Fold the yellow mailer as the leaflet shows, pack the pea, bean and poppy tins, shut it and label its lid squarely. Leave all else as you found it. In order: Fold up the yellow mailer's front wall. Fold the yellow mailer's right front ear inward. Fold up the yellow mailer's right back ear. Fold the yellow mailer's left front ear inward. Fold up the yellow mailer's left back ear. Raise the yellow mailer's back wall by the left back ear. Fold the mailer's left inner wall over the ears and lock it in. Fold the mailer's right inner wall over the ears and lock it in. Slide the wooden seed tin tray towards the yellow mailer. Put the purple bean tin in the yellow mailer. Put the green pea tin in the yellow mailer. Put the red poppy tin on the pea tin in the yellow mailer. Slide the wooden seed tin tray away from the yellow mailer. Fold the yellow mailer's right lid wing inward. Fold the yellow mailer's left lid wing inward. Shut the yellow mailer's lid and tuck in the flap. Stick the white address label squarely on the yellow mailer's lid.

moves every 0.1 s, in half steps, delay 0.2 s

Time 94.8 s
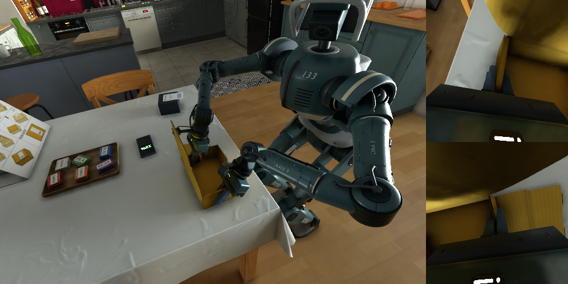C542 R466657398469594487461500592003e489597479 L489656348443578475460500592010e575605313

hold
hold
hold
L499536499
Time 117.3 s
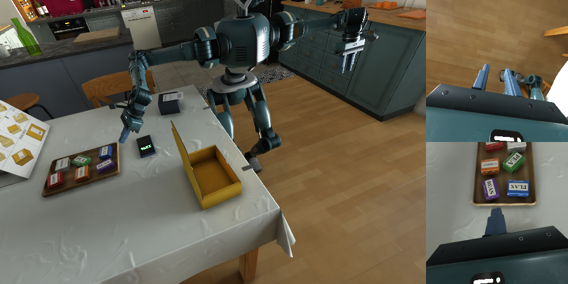C542 R386639416440574471453496588000e404585504 L644612484505599487407500464034e666577559

R461560492494512503500
R484542496
R497514497
hold
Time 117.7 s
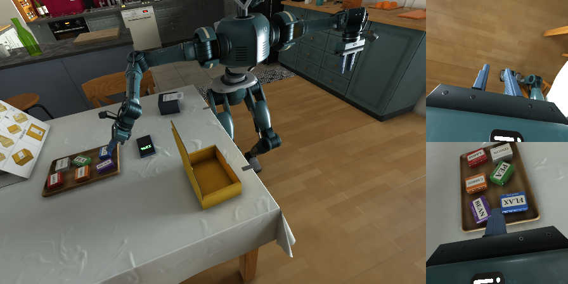C542 R373649415433571476466500594000e405584499 L644612484505599487407500464034e666577559

hold
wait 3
R503500500
hold
hold
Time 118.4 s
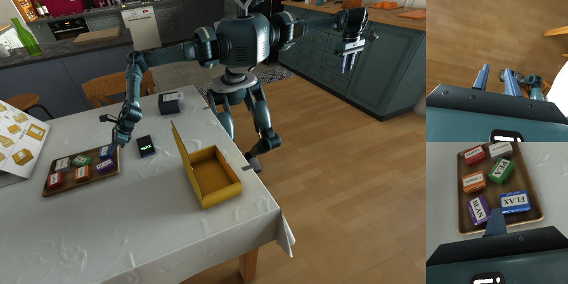C542 R373650415434571476466500594000e405584498 L644612484505599487407500464034e666577559

hold
R498514496
R498528493
R498530493
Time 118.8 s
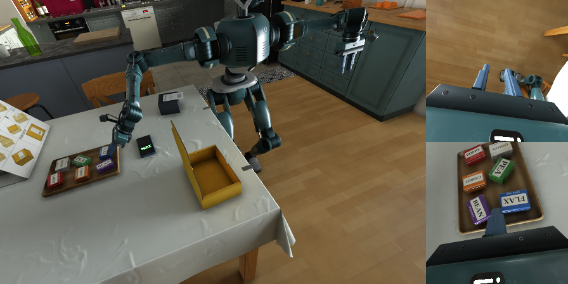C542 R373651414434571476466500594000e405584497 L644612484505599487407500464034e666577559

R500522497
R507512504
R516504506
R520500508500500497500
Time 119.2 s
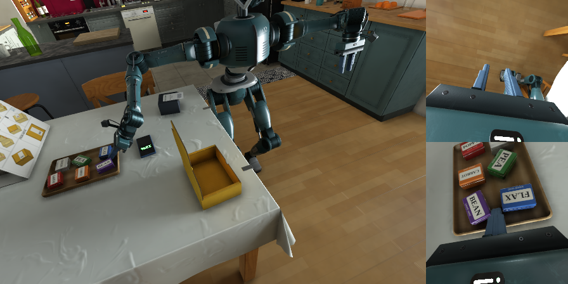C542 R373656414434571476466500594000e406584495 L644612484505599487407500464034e666577559

R523500507501500496500e499510510
R536502514503500494500e498508514
R550502519504498493500
R555502520504500490500
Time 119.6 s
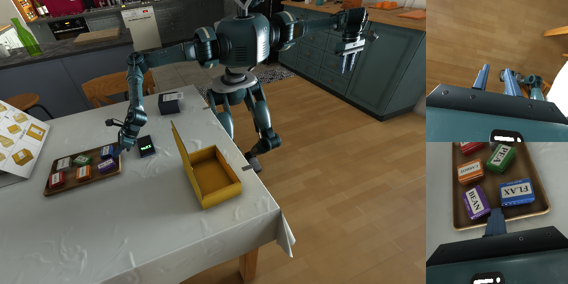C542 R379656416435573476466500594000e405585497 L644612484505599487407500464034e666577559

R553502519504500490500
R543500515504500493500
R529500510501500496500
R514500505
